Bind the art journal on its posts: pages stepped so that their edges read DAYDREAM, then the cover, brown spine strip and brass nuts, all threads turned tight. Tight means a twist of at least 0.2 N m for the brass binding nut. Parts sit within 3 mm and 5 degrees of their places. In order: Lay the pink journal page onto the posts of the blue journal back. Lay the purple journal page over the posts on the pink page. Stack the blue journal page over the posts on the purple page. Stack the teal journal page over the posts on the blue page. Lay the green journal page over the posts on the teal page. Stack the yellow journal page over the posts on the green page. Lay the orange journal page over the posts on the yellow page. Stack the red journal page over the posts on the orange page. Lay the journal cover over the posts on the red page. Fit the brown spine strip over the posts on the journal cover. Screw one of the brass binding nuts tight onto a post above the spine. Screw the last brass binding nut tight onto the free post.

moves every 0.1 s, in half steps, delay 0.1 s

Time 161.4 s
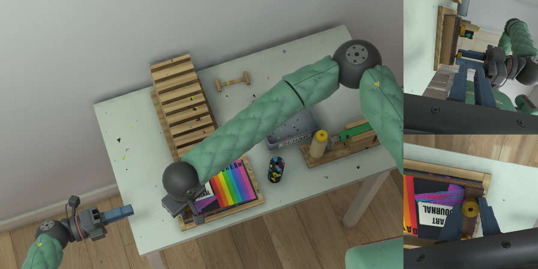C567 R476917375500600499426500433024e583832437 L442909373594500533500400500012e394844245

hold
hold
R504496501500534500500
R504496501502570500500
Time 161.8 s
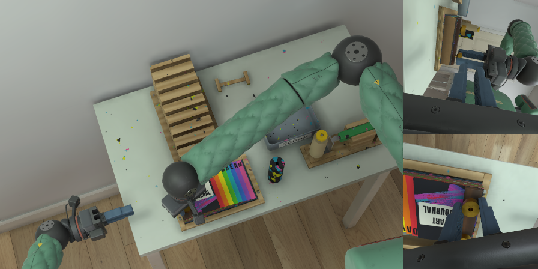C567 R476917375500600499424500435024e583832437 L442909373594500533500400500012e394844245

R504498501502584500500e491494495
R502498500502586500500
R502498500502586500500
R502498500502584500500
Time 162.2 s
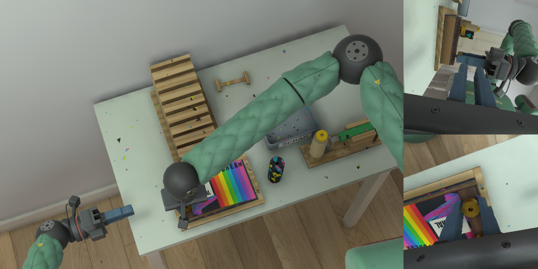C567 R477917375500600500400500491024e583830437 L442909373594500533500400500012e394844245

R504498501500584500500
R504498501500576500500
R504498501500548500500
hold
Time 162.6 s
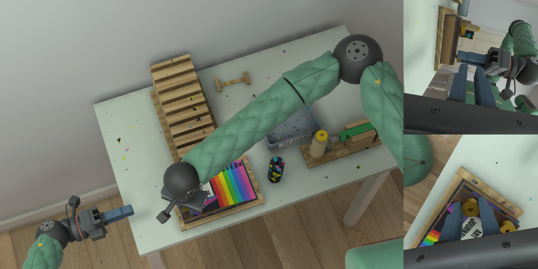C567 R477917375500600500412500547024e583830437 L442909373594500533500400500012e394844245

hold
hold
R502498500502500500510
R502498500502500500508
hold
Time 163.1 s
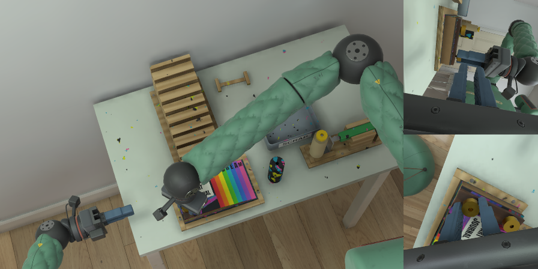C567 R477917375500600500414500551024e583829437 L442909373594500533500400500012e394844245

hold
R503498496500474500500
R503498496500430500500
R502496498500400500500
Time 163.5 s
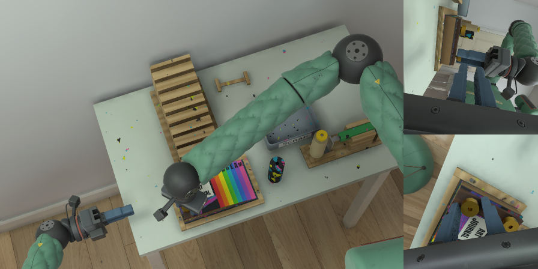C567 R477917375500600500407500537032e583830437 L442909373594500533500400500012e394844245

R502496498500390500500
R502496498500390500500
R502498498500392500500
R502498498502390500500
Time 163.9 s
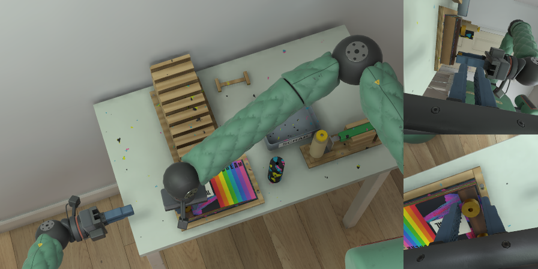C567 R477917375500600500409500458032e583831437 L442909373594500533500400500012e394844245

R502496498502388500500
R502496498500390500500e492506497
R502496498498388500500
R502496500500388500500
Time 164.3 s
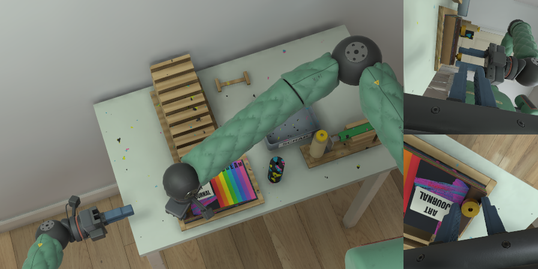C567 R477917375500600500471500404032e583831437 L442909373594500533500400500012e394844245

R502498500500390500500
R502496498500388500500
R502496498500388500500
R504496499500388500500e494502497
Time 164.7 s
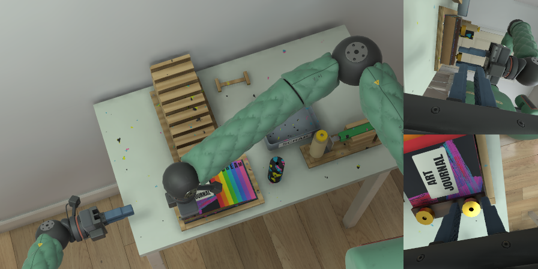C567 R477917375500600500551500414032e583832437 L442909373594500533500400500012e394844245

R504498499500390500500
R502496498500390500500
R502496498500390500500
R502496498500390500500
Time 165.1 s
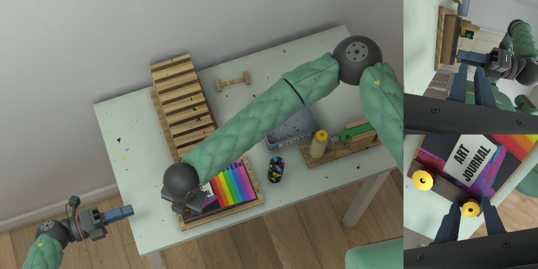C567 R477917375500600500598500481032e583832437 L442909373594500533500400500012e394844245

R502498498500388500500
R502498498500390500500
R502496498500390500500
R502496498500388500500e489502494
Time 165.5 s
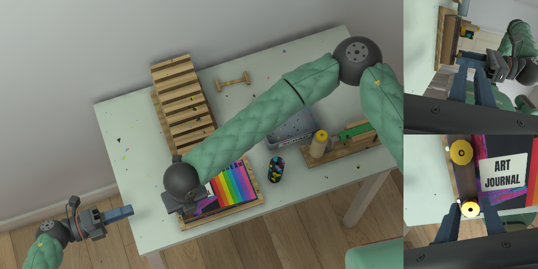C567 R477917375500600500580500560032e583833437 L442909373594500533500400500012e394844245

R502496498500392500500
R502496498500392500500
R502498498500388500500
R502496500500412500500
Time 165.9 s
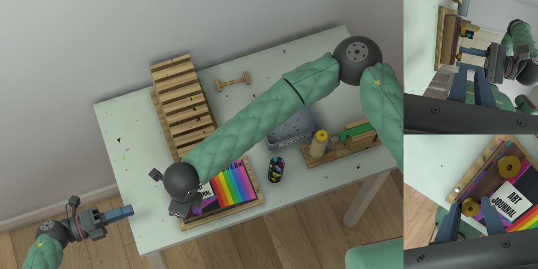C567 R477917375500600500510500599032e583832437 L442909373594500533500400500012e394844245

R502496500500458500500
hold
hold
R502498498502500500467
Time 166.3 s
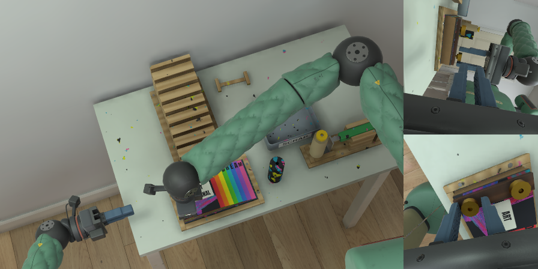C567 R477917376500600500481500598032e583833437 L442909373594500533500400500012e394844245

hold
hold
hold
hold
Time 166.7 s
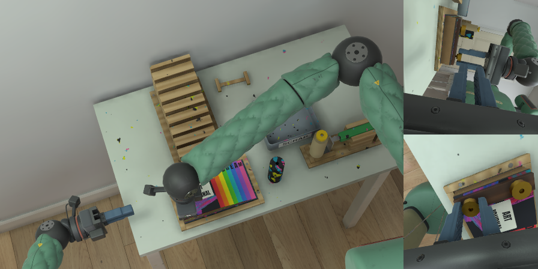C567 R477917375500600500481500598024e583832437 L442909373594500533500400500012e394844245

hold
R502496498500526500500
R502498498500570500500
R502498498500598502500
R502498498500608502500e494502497
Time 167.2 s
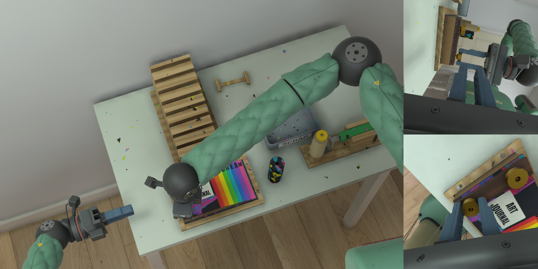C567 R477917375500600501525500597024e583832437 L442909373594500533500400500012e394844245

R502498498500610500500
R502498498500612500500
R502498498500610502500
R502498498500608502500
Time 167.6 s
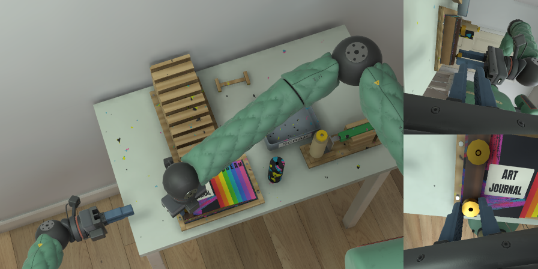C567 R477917375500600500589500547024e583832437 L442909373594500533500400500012e394845245

R502498498500610500500
R502498498500610500500
R502498498500612502500
R502498498500612502500
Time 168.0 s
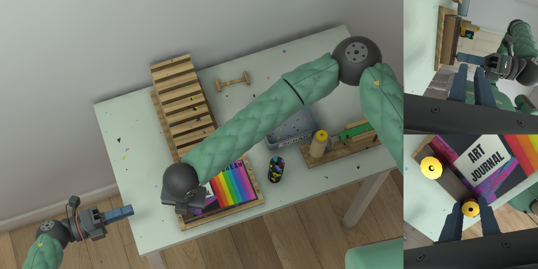C567 R477917375500600500594500466024e583832437 L442909373594500533500400500012e394845245

R502498500500612502500e492504497
R502498500500610502500
R502498498500612500500
R502498498500610500500
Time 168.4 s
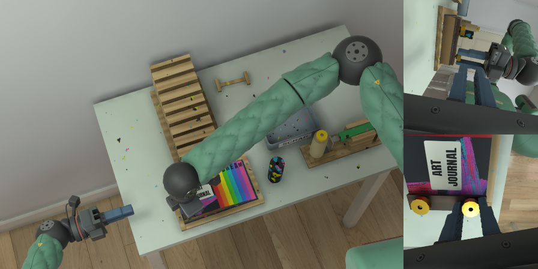C567 R477917375500600500538500407024e583832437 L442909373594500533500400500012e394843246

R502498498500612500500
R502498500500612500500e494500497
R502498500500608500500
R502498500500610500500
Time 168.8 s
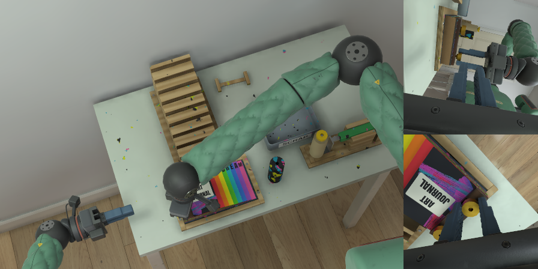C567 R477917375500600500456500410024e583831437 L442909373594500533500400500012e394844245

R502498500500610500500
R502498500502612500500
R502498500502614500500
R502498500500610500500
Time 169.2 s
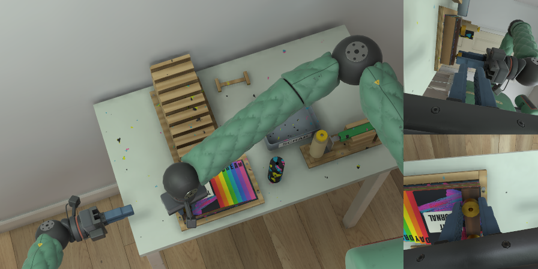C567 R477917375500600500404500472024e583831437 L442909373594500533500400500012e394844245

R502498500500610500500
R504498501500608500500e489502494
R504498501502586500500
R502498500502542500500
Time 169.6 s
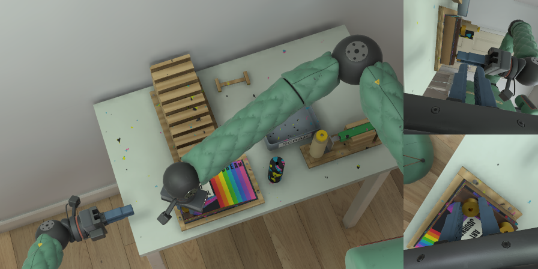C567 R477917375500600500411500546024e583830437 L442909373594500533500400500012e394844245

hold
hold
R502498500500498500510
R502498500500498500509
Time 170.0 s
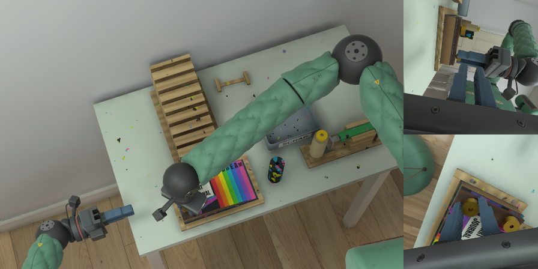C567 R477917375500600500414500550030e583830437 L442909373594500533500400500012e394844245

hold
hold
R504496499500492500500
R504496499500454500500
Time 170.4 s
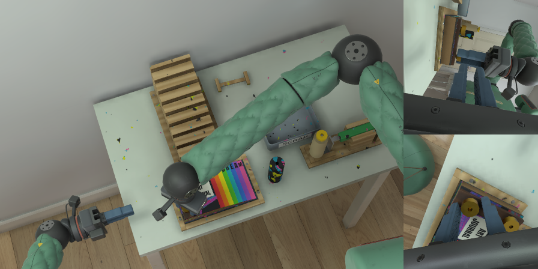C567 R477917375500600500412500548033e583830437 L442909373594500533500400500012e394844245

R502496498500414500500
R502498498500394500500
R502498498500388502500
R502498498500388502500
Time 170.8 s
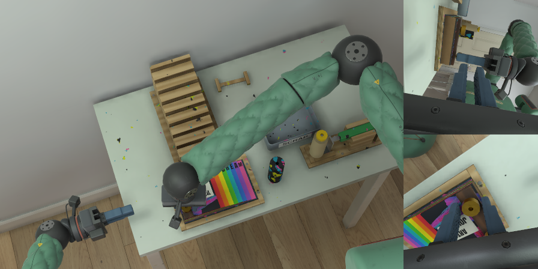C567 R477917375500600500402500478033e583831437 L442909373594500533500400500012e394844245

R502496498500388500500
R502496498500390500500
R502498498500388500500e489506494
R502498498500390500500
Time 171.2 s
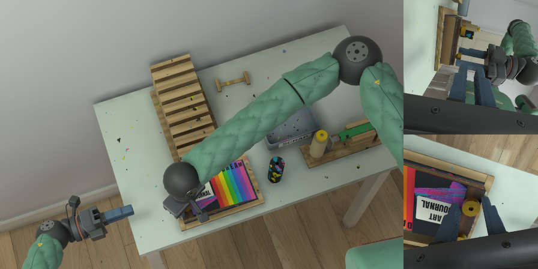C567 R477917376500600500452500412033e583831437 L442909373594500533500400500012e394844245

R502496498500390500500
R502496498500390502500
R502496498500392502500
R502496498500390500500
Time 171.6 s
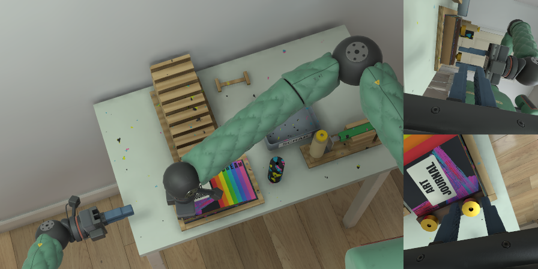C567 R477917375500600500533500406033e583832437 L442909373594500533500400500012e394844245

R502498498502390500500e489500494
R502498498500390500500
R502496498500388500500
R502496498500390500500
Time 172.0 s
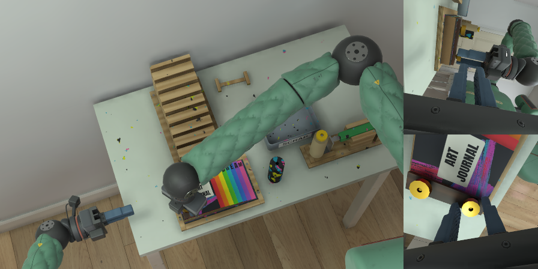C567 R477917375500600500592500460033e583831437 L442909373594500533500400500012e394844245

R502496498500388500500
R502498500500390500500
R502498500500388500500
R502496498500390500500
